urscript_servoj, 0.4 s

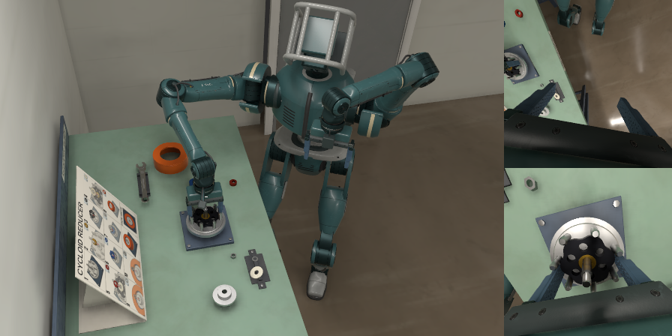R joints 109 46 -121 97 -79 72 16, 483 -248 63, 1 0 -100, 50 -86 0, 89. L joints 157 19 -133 92 -30 85 -135, 401 113 346, 0 0 -100, 0 100 0, 110. Torso joints 370. Base. Camera 1600 222 1408, -70 -20 -68, -29 96 3
servoj([1.9047, 0.8067, -2.1062, 1.7013, -1.3772, 1.2523, 0.2762]) # right
rq_move(49) # right
servoj([2.7329, 0.3372, -2.3216, 1.6108, -0.5227, 1.4864, -2.3586]) # left
rq_move(0) # left
set_torso([0.370])
set_base([0.000, 0.000, 0.0000])

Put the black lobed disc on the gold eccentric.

servoj([1.9011, 0.8066, -2.1070, 1.7010, -1.3804, 1.2488, 0.2770]) # right
rq_move(26) # right
set_base([0.000, 0.000, -0.0001])
